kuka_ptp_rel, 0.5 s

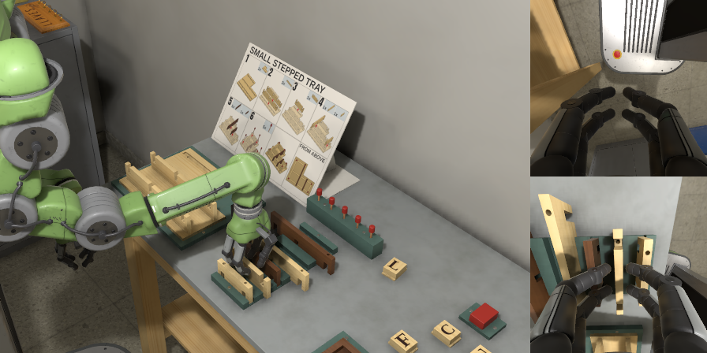R joints 4 -27 77 52 134 129 -65, 462 -224 863, 0 1 -100, -96 -26 0, 20, tips 18 -18 147, 18 18 146, -18 19 147, -18 -18 147. L joints -4 -45 2 107 159 76 162, 134 194 631, 0 0 -100, -100 0 0, 9, tips 18 13 147, 18 -12 146, -18 -12 147, -18 13 146. Torso joints 727. Base. Camera 27 -1282 1980, 33 72 -61, 91 -41 0

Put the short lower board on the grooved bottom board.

R: PTP_REL {A1 -0.03, A2 0.40, A3 -1.25, A4 0.10, A5 0.78, A6 -1.23, A7 0.80}
R: GRIP(19.0)
R: SET_thumb({thumb_x 0.0, thumb_y 2.0, thumb_z 0.0})
R: SET_index({index_x 0.0, index_y -1.6, index_z 0.0})
R: SET_middle({middle_x 0.0, middle_y -1.6, middle_z 0.0})
R: SET_ring({ring_x 0.0, ring_y 1.0, ring_z 0.0})
L: GRIP(9.6)
